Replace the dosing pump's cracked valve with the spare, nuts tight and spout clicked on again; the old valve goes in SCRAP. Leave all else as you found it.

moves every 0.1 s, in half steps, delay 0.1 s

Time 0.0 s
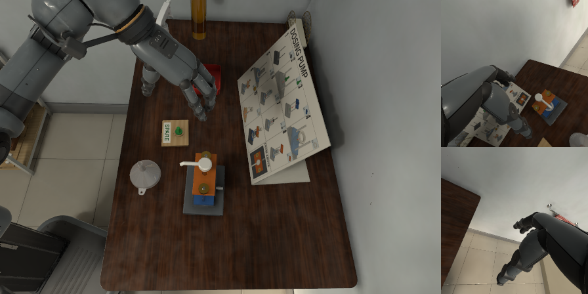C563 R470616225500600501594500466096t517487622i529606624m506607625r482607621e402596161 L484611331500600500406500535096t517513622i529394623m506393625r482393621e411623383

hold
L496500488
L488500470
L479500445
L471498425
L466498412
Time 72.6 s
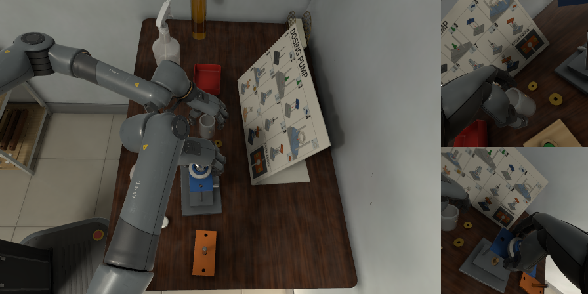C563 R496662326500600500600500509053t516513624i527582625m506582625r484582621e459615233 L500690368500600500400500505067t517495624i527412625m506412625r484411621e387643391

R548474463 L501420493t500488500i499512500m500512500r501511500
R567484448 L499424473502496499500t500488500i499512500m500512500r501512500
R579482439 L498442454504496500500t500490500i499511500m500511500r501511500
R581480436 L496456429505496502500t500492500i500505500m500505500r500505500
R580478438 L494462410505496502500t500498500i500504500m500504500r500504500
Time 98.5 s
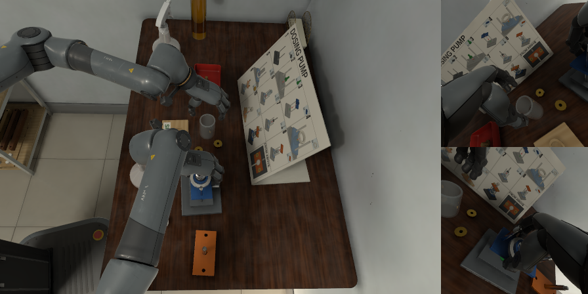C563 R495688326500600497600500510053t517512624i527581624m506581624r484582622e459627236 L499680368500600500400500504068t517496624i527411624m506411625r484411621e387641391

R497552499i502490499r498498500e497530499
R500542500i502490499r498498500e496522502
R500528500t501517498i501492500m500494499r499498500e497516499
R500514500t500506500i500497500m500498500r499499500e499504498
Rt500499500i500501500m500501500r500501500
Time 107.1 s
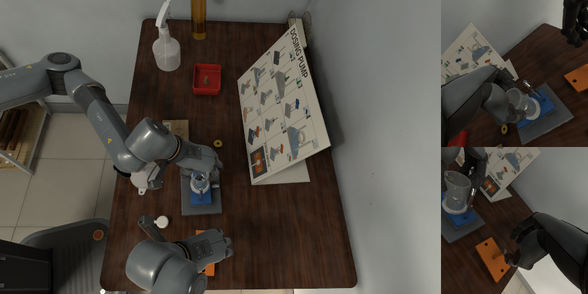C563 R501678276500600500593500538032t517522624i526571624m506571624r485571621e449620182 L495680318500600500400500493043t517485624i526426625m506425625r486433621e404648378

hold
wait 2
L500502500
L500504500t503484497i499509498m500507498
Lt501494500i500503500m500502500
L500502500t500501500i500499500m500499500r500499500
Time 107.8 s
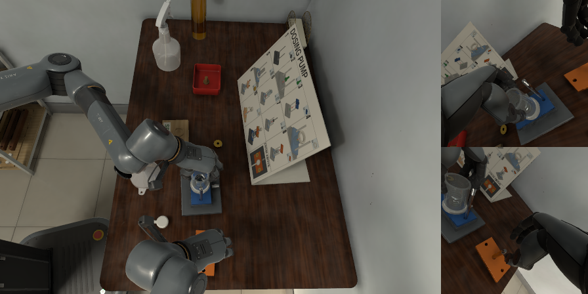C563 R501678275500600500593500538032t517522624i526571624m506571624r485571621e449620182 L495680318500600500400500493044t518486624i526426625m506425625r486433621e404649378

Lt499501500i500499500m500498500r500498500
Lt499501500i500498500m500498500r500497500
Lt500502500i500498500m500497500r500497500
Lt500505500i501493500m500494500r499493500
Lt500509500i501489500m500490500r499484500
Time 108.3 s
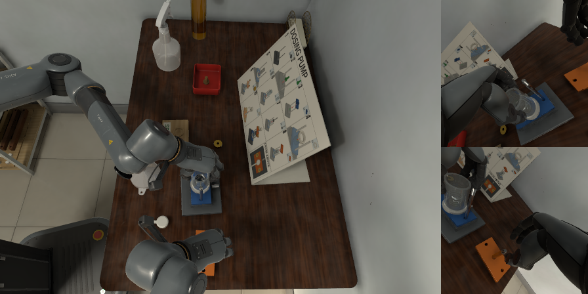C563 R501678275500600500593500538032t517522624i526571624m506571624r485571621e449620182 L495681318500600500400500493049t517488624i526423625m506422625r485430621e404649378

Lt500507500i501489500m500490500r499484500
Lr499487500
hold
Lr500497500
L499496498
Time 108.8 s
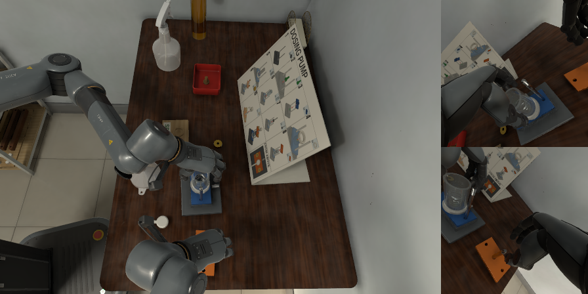C563 R501678275500600500593500538032t517522624i526571624m506571624r485571621e449620182 L495681318500600500400500493068t517496624i527412625m506411625r484412621e404649378

L499480498
L500458500
L499440503t500499500e509470504
L497434506e508464507
R500500500500506500500 L493442524
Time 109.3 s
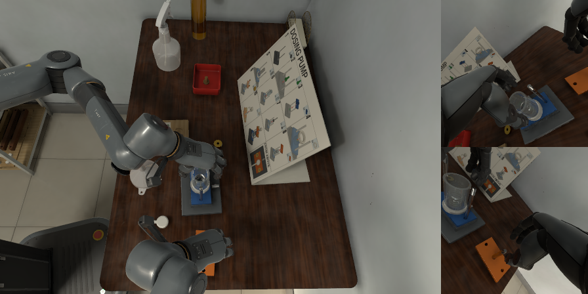C563 R501678275500600500593500538032t517522624i526571624m506571624r485571621e449620182 L495671318500600500400500493068t517496624i527411625m506411625r484411621e406643379

R500500500499514498500 L488458541
R498498501499522498500 L487472543
R498498501500526500500 L490482535
R500500500500530500500 L494490519
R502500499500532500500
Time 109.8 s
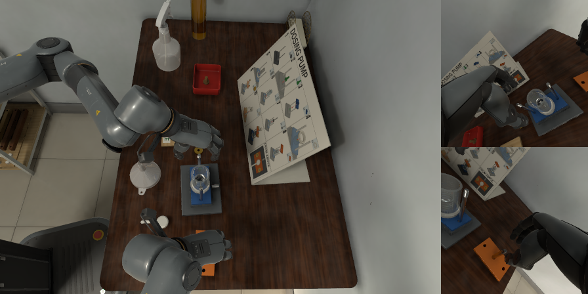C563 R501678276500600500598500521032t517522624i526571624m506571624r485571621e451620185 L492662327500600500400500493068t517496624i527411625m506411625r484411621e401640383

R502500499500530500500
R500500500500526500500
R500498500499520498500
R498498501499514498500
R500500500
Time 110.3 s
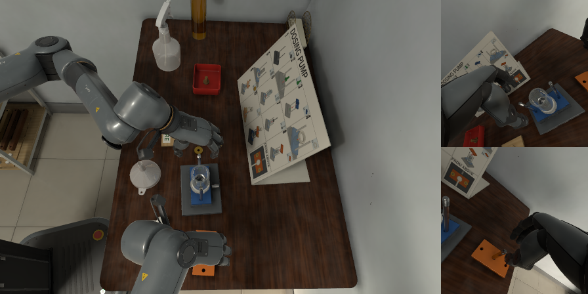C563 R501678275500600500600500498032t517522624i526571624m506571624r485571621e453620189 L492662327500600500400500493068t517496624i527411625m506411625r484411621e401640383

R500500500500502500500
hold
hold
R496514502
R495530503500502500500
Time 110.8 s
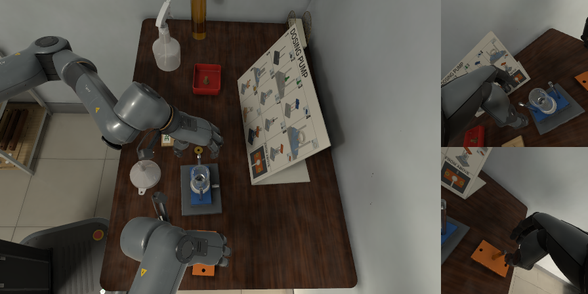C563 R501679276500600500600500495032t517522624i526571624m506571624r485571621e453620190 L492662327500600500400500493068t517496624i527411625m506411625r484411621e401640383

R495540503
R497542504t500504500i500499501m500498501r500498500
R496536502t500506500i500497501m500496501r500495500
R497528499i500496500m500495500
R500514500t500505500i499493500m500494500r500495500
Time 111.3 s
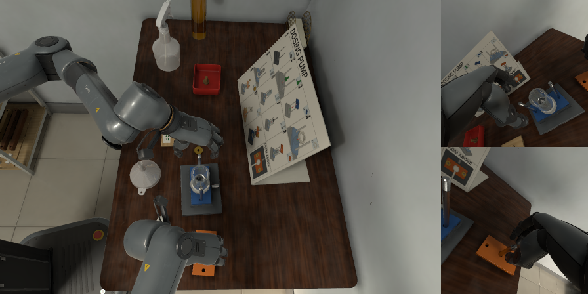C563 R500689276500600500600500494025t517527624i525569625m506568625r486567621e454625191 L493662327500600500400500493068t517496624i527411625m506411625r484411621e401640383

R500504500t500504500i499493500m500494500r500495500
Rt500504500m500495500r500495500
Rt500504500i499493500m500494500r500495500
Rt500504500i499493500m500494500r500495500
Rt500505500i499493500m500494500r500495500
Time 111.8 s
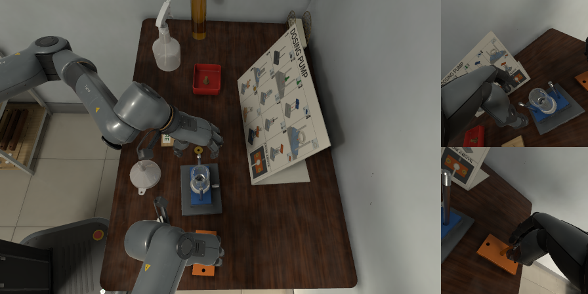C563 R500689276500600500600500494010t517533624i525559625m506559625r486560621e454625191 L492662327500600500400500493068t517496624i527411625m506411625r484411621e401640383

Rt500505500i499493500m500494500r500495500
Rt500500499i500497499m500494500r500495500
Rt500505498i500495498m500498499r501492500
Rt501513495i499492496m500498497
R500498500t502518494i499492496m500498497 L501502502500502500500t500498500i500502500m500503500r500503500
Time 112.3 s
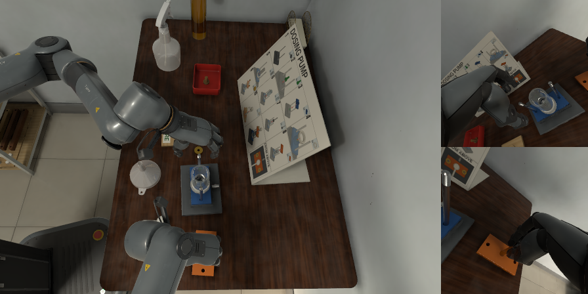C563 R500689276500600500600500494003t516535623i524554625m506556624r487550621e454625191 L493662327500600500400500493068t517496624i527411625m506411625r484411621e401640383

R500480500t502516495i499492497 L505512513500506500500t500493500i499508500m500508500r501508500
R500456500500498500500m500495498 L511528528500510500500t500489500i499511500m500512500r501511500
R501432502500496500500 L519546544500516500500t500490500i499509500m500505500r500505500
R499414503500496500500t503514495i499490496m500493497 L526558556500522500500t500497500m500505500r500505500
R501402506500494500500t503516495i499489496 L529566566500526500500t500498500
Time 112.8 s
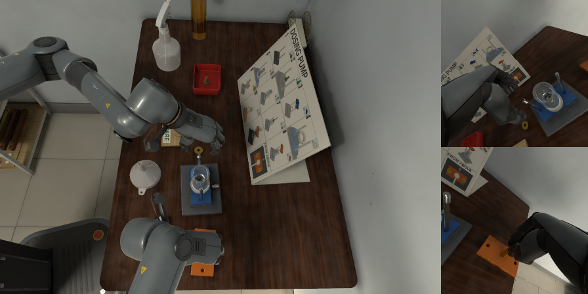C563 R500676276500600500600500496002t516537623i524554625m506557625r487549621e453619189 L497671336500600501400500505048t517485624i526422625m506420625r484420621e397643385

R500402513498494501500t503518493i499488495m500492496 L530568568497526499500i500502500
R501408531498494501500 L529568566499526498500t500492499i500506499m500504499
R502416549500494500500t503519493i499488495m500491496r500499500 L529568566500526500500t500499500i500501500m500501500
R503430569500494500500 L525568559500526500500i500499500
R503442580500494500500 L522564549499522498500t500502500
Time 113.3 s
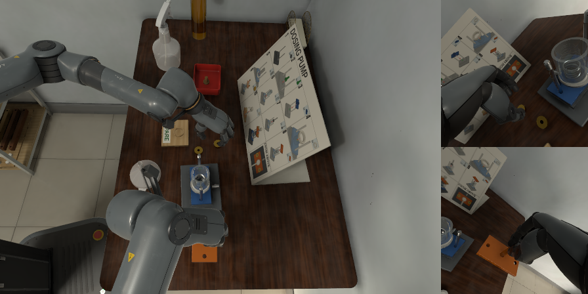C563 R500653286500600500600500502001t516538623i524553625m506557625r487549621e456611198 L505690353499600500404499530042t517483624i526425625m506424625r485423621e396647385

R501452586500494500500 L513554532502516499500t500501500m500499500
R502460583500494500500 L505538513502512499500
R501472570502494499500 L501518502
R500486550501496497500
R500504530 L499498498500500500500
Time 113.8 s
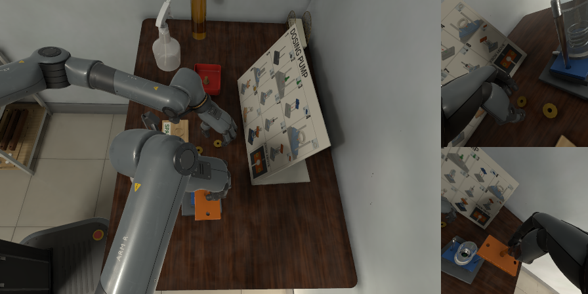C563 R500644306500600500600500508001t516538623i524553625m506557625r487548621e459608216 L507699357500600500408500538044t517483624i526424625m506423625r485423621e397649383

R500518513500498500500 L499498498
R499516503
R500506500502498499500
hold
hold
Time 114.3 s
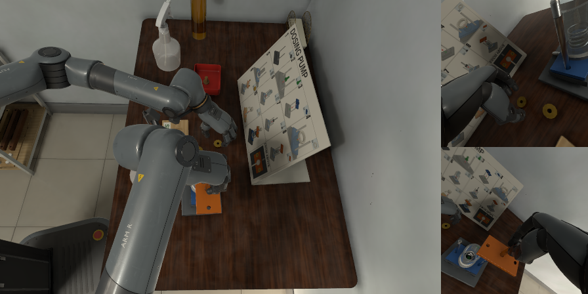C563 R500647308500600500600500509001t516538623i524553625m506557625r487548621e459609217 L507699357500600500408500538044t517483624i526424625m506423625r485423621e397649383

hold
Rt504518493i499489496m500490495
hold
hold
hold
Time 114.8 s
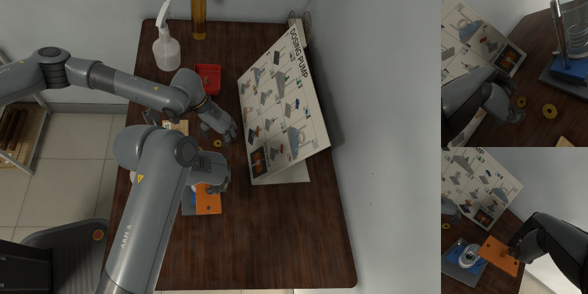C563 R500647308500600500600500509001t517538623i524553625m506557625r487548621e459609217 L507699357500600500408500538044t517483624i526424625m506423625r485423621e397649383

R490502519499500498500
R482504542500500496500
R475506563501500493500
R474508569501500493500
R478514553500500496500
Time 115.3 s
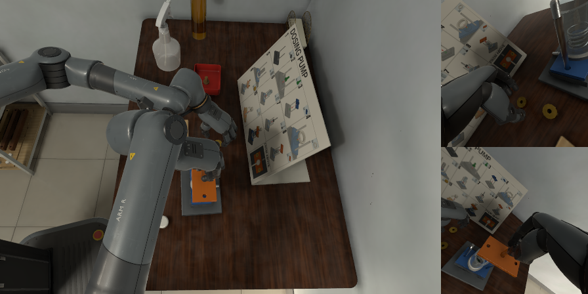C563 R496649320504600500600496509001t517538623i524553625m506557625r487548621e459609228 L507699357500600500408500538044t517483624i526424625m506423625r485423621e397649383

R487518527500500496500
R495512507
hold
R500498500
hold
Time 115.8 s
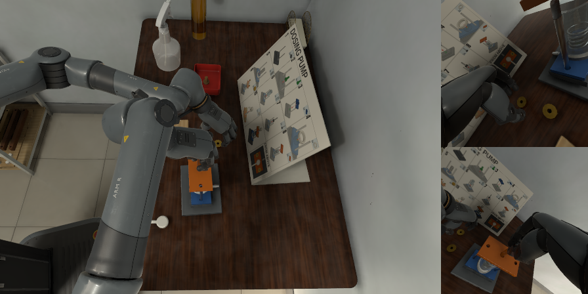C563 R494651323506600500599494509000t517538623i524553625m506557625r487548621e459609231 L507699357500600500408500538044t517483624i526424625m506423625r485423621e397649383

hold
R499500498
R499504498
R500508500
R500510500
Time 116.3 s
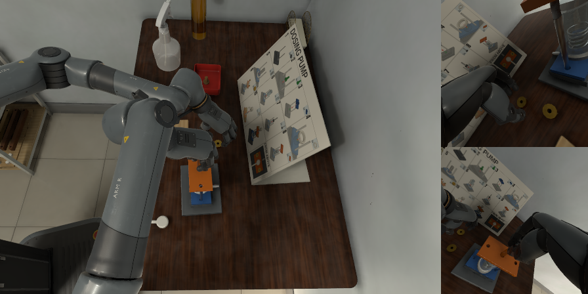C563 R494653323506600500599494509000t517538623i524553625m506557625r487548621e459610231 L507699357500600500408500538044t517483624i526424625m506423625r485423621e397649383

R500510500
R499510498
R497510499
R499510498
R500510500
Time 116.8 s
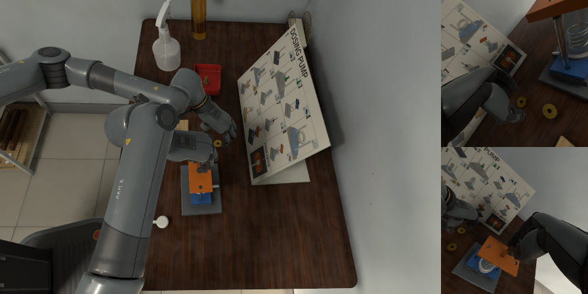C563 R494655323506600500599494509000t517538623i524553625m506557625r487548621e459611231 L507699357500600500408500538044t517483624i526424625m506423625r485423621e397649383

R500510500
R500508500
hold
hold
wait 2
R498512501 L504518500e505498497
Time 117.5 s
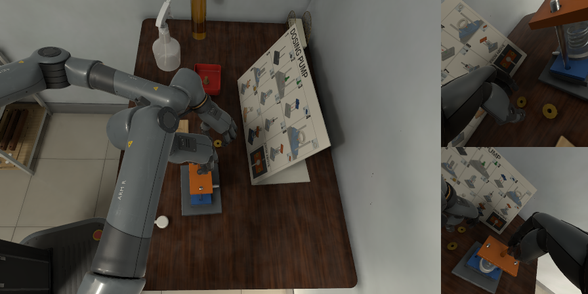C563 R494657323506600500599494509000t517538623i524553625m506557625r487548621e459612231 L507699357500600500408500538044t517483624i526424625m506423625r485423621e397649383

R497524499 L508536498t500497500i500503500m500503500r500503500e509506491
R500530500 L508542498t500491500i499509500m500509500r501509500
R500526500e502518499 L504536498t500488500i499512500m500512500r501512500
R497524499 L500520500t500488500i499512500m500513500r501512500
R497518499t502513495i499492497m500492496 Lt500490500i499506500m500506500r501506500
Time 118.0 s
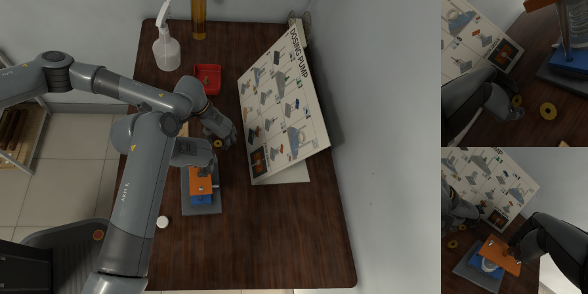C563 R494664323506600500599494509000t517538623i524553625m506557625r487548621e460615231 L509707356500600500408500538026t517475624i525433625m506432625r486432621e398652381

R500510500t501505499i500497499m500497499 Lt500502500i500504500m500500499r501506500
Rt500499500i500501500m500501500r500501500 Lt501494497i500504498m500502498r500505500
Rt500499500i500501500r500502500 L500502500t501486495i499509497m500506497
Rt500499500i500502500m500502500r500503500 Lt502481494i499509497
Rt500498500i500503500m500502500r500503500 Lt501486497i499507498m500505499
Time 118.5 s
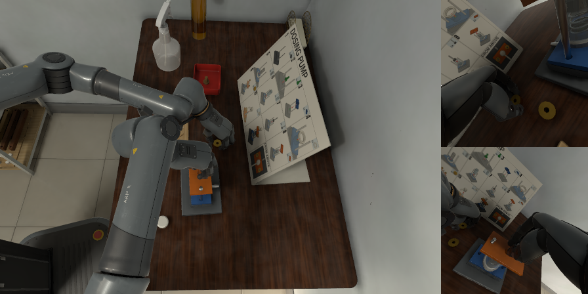C563 R494665323506600500599494509005t517535623i524554625m506559625r487550621e460616231 L509707356500600500408500538020t516472623i525437625m506435624r486441621e398652381

Rt500495500i501508500m500505500r499507500 Lt502487497
Rt500488500i501515499m500512499r499516500 Li499508498
Rt500488500i501515500r498519500
Rt500492500i501510500
hold
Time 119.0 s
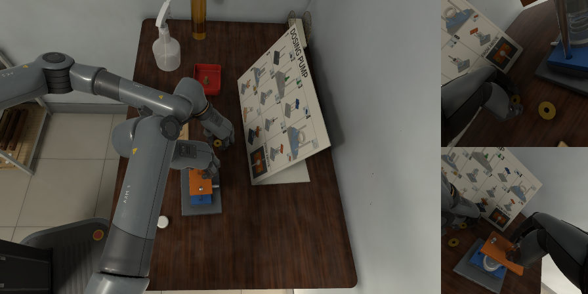C563 R494665323506600500599494509029t517524624i526569625m506570624r486567621e460616231 L508707356500600500408500538020t517472623i525436625m506435625r486441621e398652381

hold
R500496500
R500478500
R500456500t500498500i500502500m500502500r500502500
R499440498t500492500i501507500m500508500r499508500
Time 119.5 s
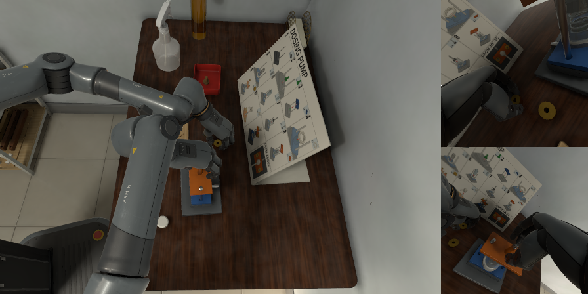C563 R494662323506600500599494509032t517523624i526571625m506571624r485571621e460614231 L509707356500600500408500538020t517472623i525437625m506435625r486441621e398652381

R496436493t500487500i501513500m500513500r499513500
R491452471t500483500i502516500m500516500r499516500 L500500500
R482470446t500481500i502518500m500517500r498518500
R473478421t500481500i502518500m500518500r499516500
R467478406t500482498i501513500m500518500r499515500
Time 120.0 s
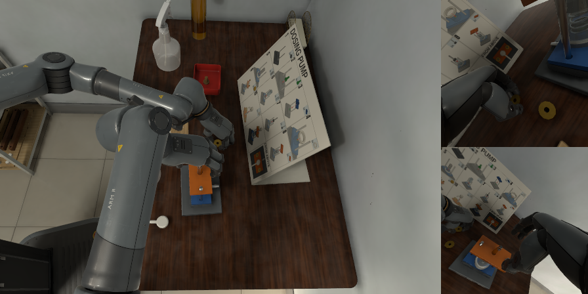C563 R491650315506600500599494509073t517502624i528592625m506591625r483592621e459608220 L509707357500600500408500538020t517472623i525436625m506435625r486441621e398652381

R465478401t500488498i501511498m500513500
R465478401499500503500r499508500e481496401
R465478401
R465478401
R466480404
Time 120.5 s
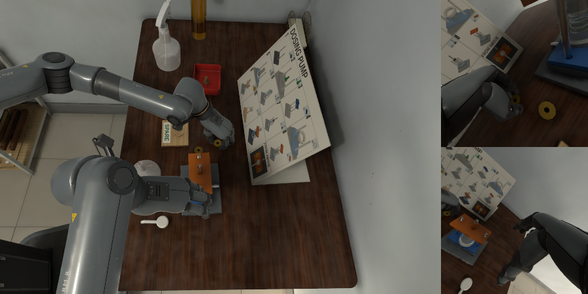C563 R482644289506600501599494509096t517487622i529603624m506607625r482607621e453606194 L509707356500600500408500538020t517472623i525437625m506435625r486441621e398651381

R469480414
R476486435
R485490456
R493496479
R499498494
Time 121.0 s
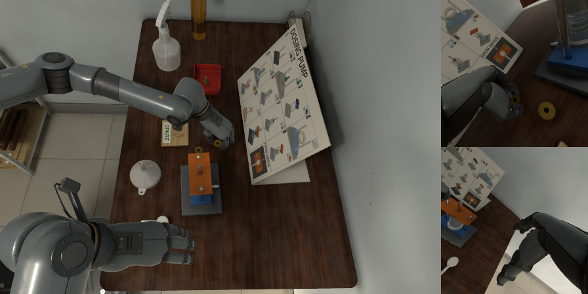C563 R476640271506600500599494509096t517487622i529603624m506607625r482607621e444604179 L508707356500600500408500538020t517472623i525436625m506435625r486441621e398651381

hold
hold
L500478500
L500452500
L502422499500498500500t502486496i499509497
